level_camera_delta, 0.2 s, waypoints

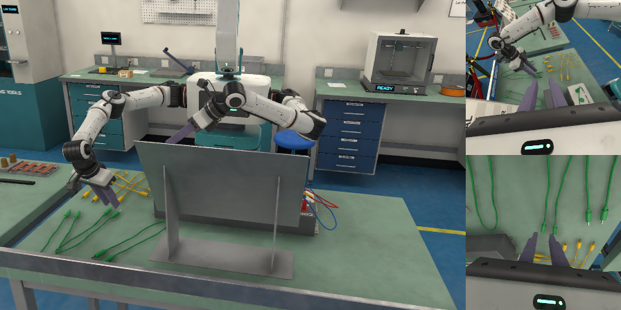R -399 665 1121, 18 90 40, -91 0 42, 30. L -178 431 1120, -73 64 22, 28 0 96, 30. Base. Camera 725, 1 39 92, 100 -3 0

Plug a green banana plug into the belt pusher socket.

R500502500500500500500 L500500500 B500500500
